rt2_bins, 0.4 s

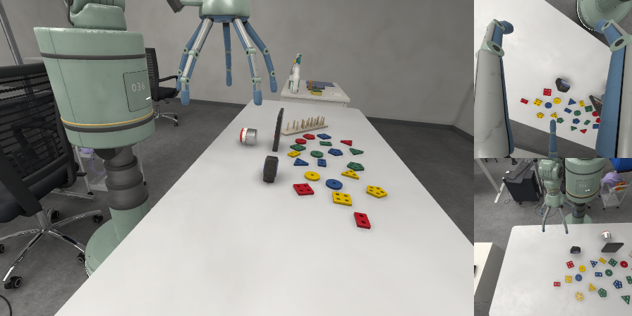R 489 -192 262, 3 0 -100, 41 91 1, 182, tips 0 -110 186, 107 -35 184, 66 91 184, -66 91 184, -107 -35 184. Camera 638 -682 365, -21 87 -45, 97 25 4

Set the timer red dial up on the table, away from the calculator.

0 116 214 105 131 123 64 0 128 128 128 124 129 131 127 125 130 129 125 130 132 129 131
